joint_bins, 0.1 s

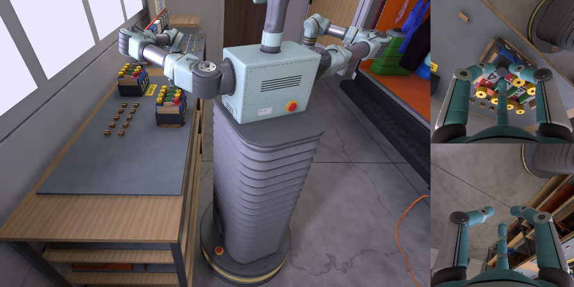R joints 117 85 -105 126 -123 122 108, 329 -422 231, 0 0 -100, 33 94 0, 34, tips 0 -25 146, 22 12 147, -22 12 147. L joints 102 38 -108 95 -110 94 -107, 528 210 171, 0 0 -100, -69 -73 0, 30, tips 0 23 147, 20 -12 146, -20 -11 147. Torso joints 380. Base. Camera -640 439 729, 72 -27 -64, -35 -94 1

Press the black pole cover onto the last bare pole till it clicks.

128 128 128 128 128 128 128 62 128 128 128 128 128 128 128 128 128 127 128 128 128 127 127 129 54 128 128 128 128 128 128 128 128 128 128 128 128 128
